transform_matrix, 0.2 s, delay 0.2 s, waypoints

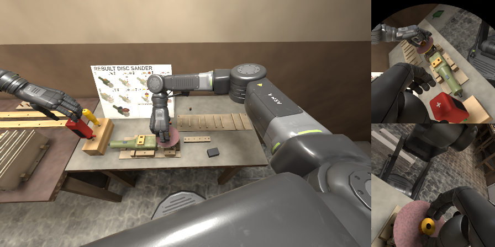R 386 -31 132, -1 0 -100, -95 30 1, 33, tips 15 23 124, 24 70 125, 6 71 125, -10 40 66, -21 39 60. L 494 319 251, 0 0 -100, 35 94 0, 62, tips 15 -8 124, 21 -85 125, 4 -86 125, -12 -86 122, -28 -88 109. Base. Head -17 53. Camera 67 -20 640, 56 -18 -81, -30 -95 0
right matrix: -0.297 -0.955 -0.007 0.386 -0.955 0.297 0.003 -0.031 0.000 0.008 -1.000 0.132; gripper: 0.033; thumb: 0.015 0.023 0.124; index: 0.024 0.070 0.125; middle: 0.006 0.071 0.125; ring: -0.010 0.040 0.066; little: -0.021 0.039 0.060
left matrix: -0.937 0.348 0.003 0.494 0.348 0.937 -0.002 0.319 -0.003 -0.001 -1.000 0.251; gripper: 0.062; thumb: 0.015 -0.008 0.124; index: 0.021 -0.085 0.125; middle: 0.004 -0.086 0.125; ring: -0.012 -0.086 0.122; little: -0.028 -0.088 0.109
base: 0.000 0.000 0.000
head: -0.304 0.933

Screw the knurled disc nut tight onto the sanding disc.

right matrix: -0.295 -0.955 -0.001 0.388 -0.955 0.295 -0.004 -0.034 0.004 0.000 -1.000 0.131; gripper: 0.023; thumb: 0.015 0.028 0.124; index: 0.024 0.065 0.125; middle: 0.006 0.066 0.125; ring: -0.010 0.040 0.065; little: -0.021 0.039 0.059
left matrix: -0.937 0.348 0.003 0.494 0.348 0.937 -0.001 0.319 -0.003 0.000 -1.000 0.251; gripper: 0.063; thumb: 0.016 -0.008 0.124; index: 0.021 -0.086 0.125; little: -0.028 -0.087 0.109
base: 0.001 -0.001 0.001
